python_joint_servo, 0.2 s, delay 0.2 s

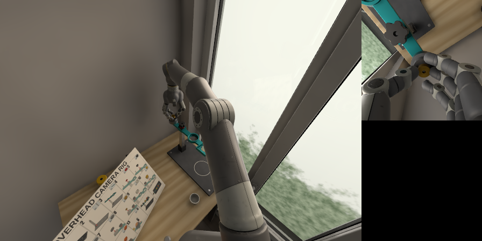R joints -15 50 14 48 -41 100 -103, 730 251 272, 0 1 -100, -12 99 1, 19, tips 0 -18 174, 30 12 175, 0 25 179, -30 12 175. Torso joints 733. Base. Camera 24 162 831, 76 5 -65, 7 -100 0
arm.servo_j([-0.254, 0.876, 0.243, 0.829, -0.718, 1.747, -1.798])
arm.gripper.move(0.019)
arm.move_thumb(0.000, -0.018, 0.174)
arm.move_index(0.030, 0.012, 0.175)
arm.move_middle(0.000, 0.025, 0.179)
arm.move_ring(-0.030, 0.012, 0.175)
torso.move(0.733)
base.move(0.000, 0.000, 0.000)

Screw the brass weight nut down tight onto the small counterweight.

arm.servo_j([-0.311, 0.861, 0.114, 0.845, -0.610, 1.733, -1.025])
arm.gripper.move(0.004)
arm.move_thumb(0.000, -0.005, 0.169)
arm.move_index(0.030, 0.009, 0.174)
arm.move_middle(0.000, 0.007, 0.173)
arm.move_ring(-0.030, 0.008, 0.174)
